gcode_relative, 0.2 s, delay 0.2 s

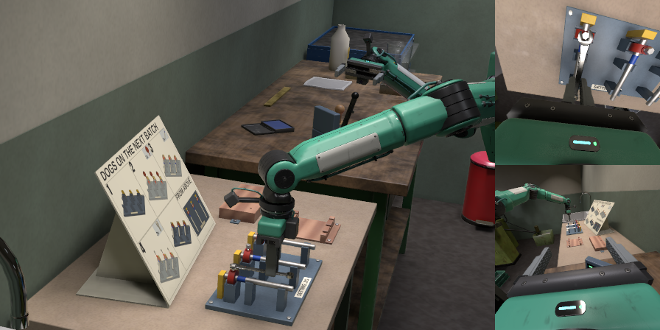R 591 -9 296, -19 98 -7, 98 19 7, 110. L 300 912 96, 0 -1 -100, 32 -95 0, 10. Base. Camera -425 2154 812, 51 -79 -33, -83 -56 6

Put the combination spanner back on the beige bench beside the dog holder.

T2 G91 G1 X-5.1 Y-4.9 Z1.6 A-0.3 B-0.1 C0.1 S0.0
